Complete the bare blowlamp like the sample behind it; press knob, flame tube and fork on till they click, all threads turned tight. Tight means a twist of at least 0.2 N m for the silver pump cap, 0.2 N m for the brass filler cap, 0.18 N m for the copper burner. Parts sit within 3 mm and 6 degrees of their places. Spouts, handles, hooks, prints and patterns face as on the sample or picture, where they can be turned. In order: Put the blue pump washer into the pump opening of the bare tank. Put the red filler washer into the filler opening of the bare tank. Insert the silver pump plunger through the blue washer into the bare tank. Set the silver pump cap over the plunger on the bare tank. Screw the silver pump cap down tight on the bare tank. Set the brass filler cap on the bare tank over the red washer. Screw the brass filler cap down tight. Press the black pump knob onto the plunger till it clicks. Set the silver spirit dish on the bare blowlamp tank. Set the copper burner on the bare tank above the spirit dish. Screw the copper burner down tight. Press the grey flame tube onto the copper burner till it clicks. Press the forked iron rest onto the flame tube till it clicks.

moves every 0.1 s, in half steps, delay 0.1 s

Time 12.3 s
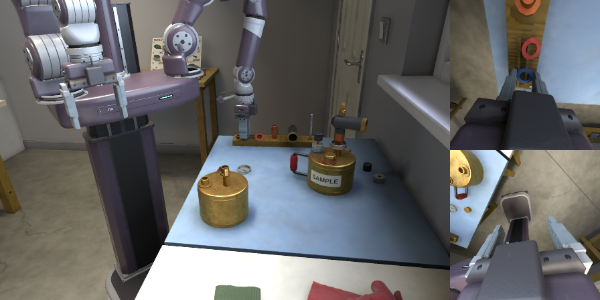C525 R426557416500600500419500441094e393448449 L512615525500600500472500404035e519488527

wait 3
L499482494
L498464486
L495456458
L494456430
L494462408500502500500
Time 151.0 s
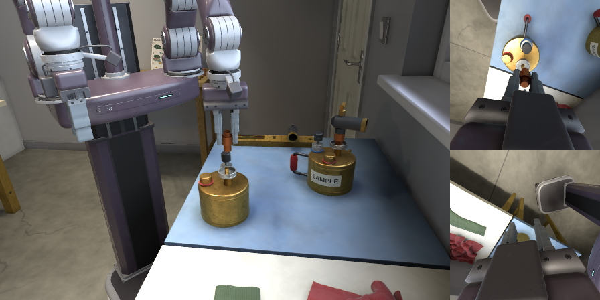C525 R424558395500600500446500584038e397452439 L497573415500600501600500503025e480467461

L498512496
L500504500
hold
hold
hold
hold
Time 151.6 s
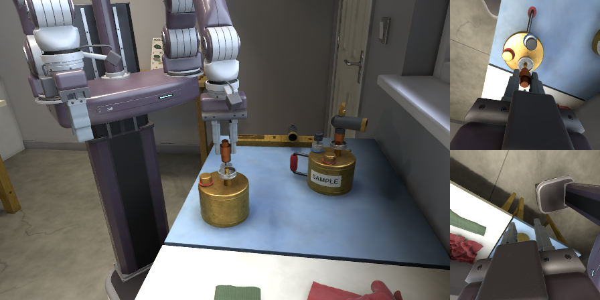C525 R424558395500600500446500584038e397452439 L495577412500600500600500506025e480470459

L500498504
L501498506
hold
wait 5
L498500502
L498506502
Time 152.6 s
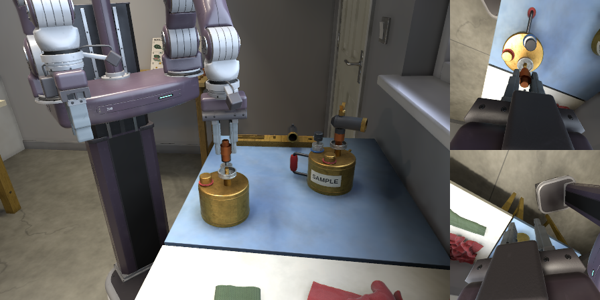C525 R424558395500600500446500584038e397452439 L496577412500600500600500506025e480470459

L500510502
L500510502500498498500
L498508502
L498508502
L500510502
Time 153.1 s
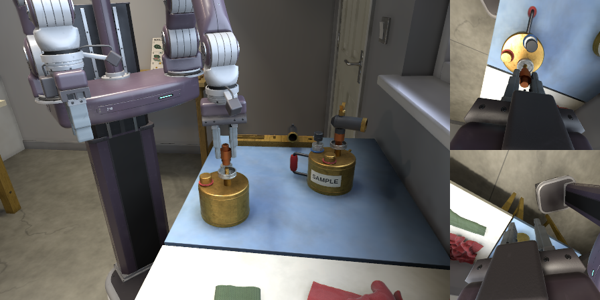C525 R424558395500600500446500584038e397452439 L495580412500600500600500507025e480471458

L500510502
L500508502
L500508502
L498508502
L498510502
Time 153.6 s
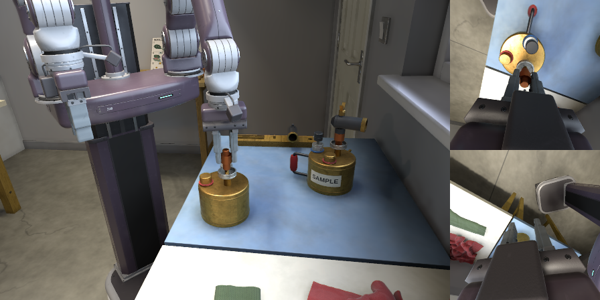C525 R424558395500600500446500584038e397452439 L496583412500600500600500506025e481473456

L500510502
hold
hold
hold
L500500502500550500500
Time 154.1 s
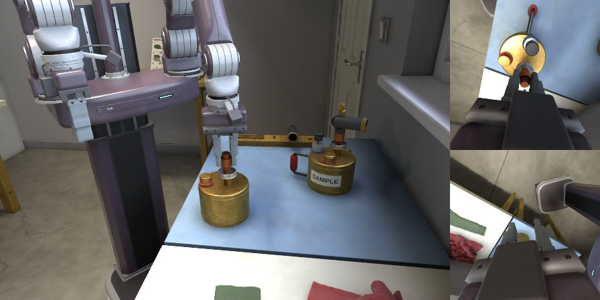C525 R424557395500600500446500584038e397452439 L495585412500600500600500506025e481475455

L500500502500600502500
L500502502498618502500
L498504502500620502500
L498504502500620502500
L498504502500620502500
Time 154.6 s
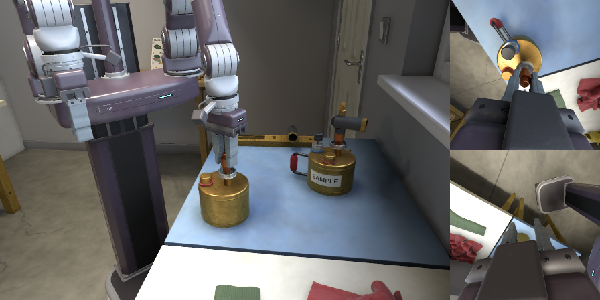C525 R424557395500600500446500584038e397452439 L495585412501600500565499424025e481475455

L498504502500618502500
L498504502500620502500
L498504502500620502500
L498504502500620502500
L498504502502618502500
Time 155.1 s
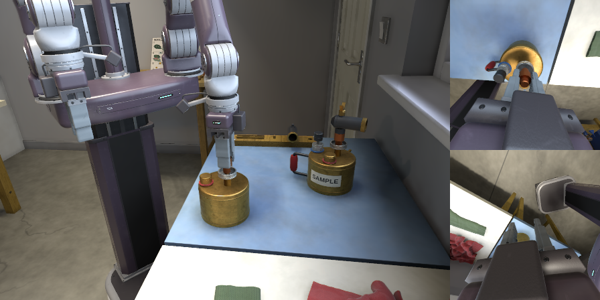C525 R424558395500600500446500584038e397452439 L495585412501600499461500408025e481475456

L498504502502618502500
L498504502502620502500
L498504502502620502500
L498504502502618502500
L498504502502620502500
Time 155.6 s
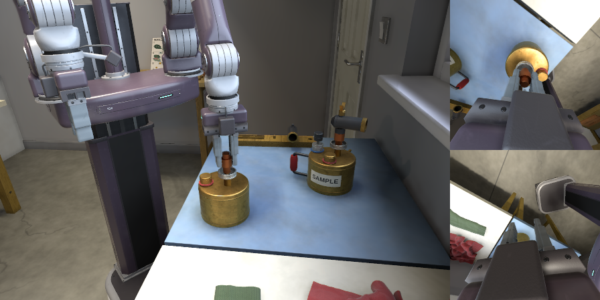C525 R424557395500600500446500584038e397452439 L495585412500600499400500494025e481475456

L498504502502620502500
L500504502502618500500
L500504502502620500500
L500504502502620500500
L500504502502620500500
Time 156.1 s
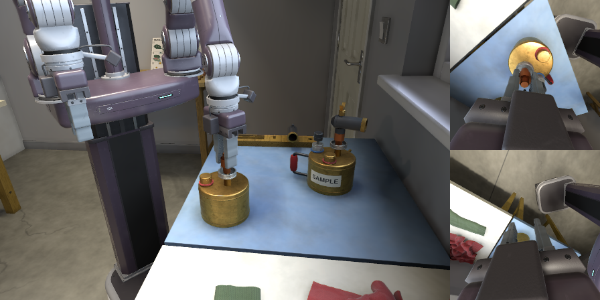C525 R424557395500600500446500584038e397452439 L495585412500600499451501587025e481475456

L500504502502620500500
L500502502500620500500
L500500502500618500500
L500500502500620500500
L500498502500612500500
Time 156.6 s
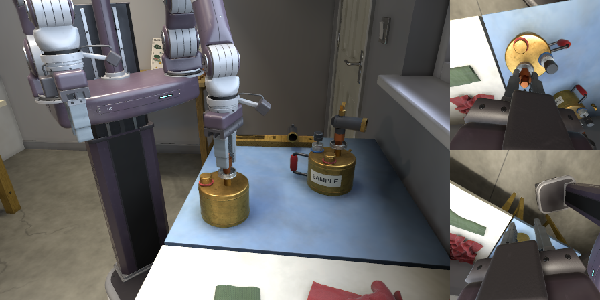C525 R424558395500600500446500584038e397452439 L495585412500600500547500588025e481475456

L500498502500570500500
L500498502500526500510
hold
hold
L498500502
